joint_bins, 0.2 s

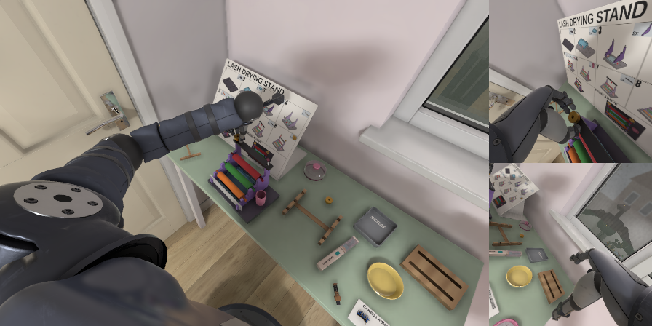R joints -51 53 36 138 58 -37 2, 378 -329 228, 32 12 -94, 88 32 34, 96, tips 15 -12 123, 24 105 125, 7 107 126, -10 40 66, -21 39 60. L joints 40 45 -45 100 21 -102 92, 558 355 169, 2 -2 -100, -48 -88 0, 29, tips 15 -25 124, 24 -68 125, 6 -68 125, -10 -40 66, -21 -39 60. Torso joints 798. Base. Head 33 51. Camera 114 41 703, 52 34 -78, 54 -84 0

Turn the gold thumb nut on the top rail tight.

128 128 128 128 128 128 128 255 128 128 128 128 128 128 128 128 128 128 128 128 128 128 128 129 125 129 125 126 123 134 76 128 128 128 128 128 128 128 128 128 128 128 128 128 128 128 128 128 128 128 128 128
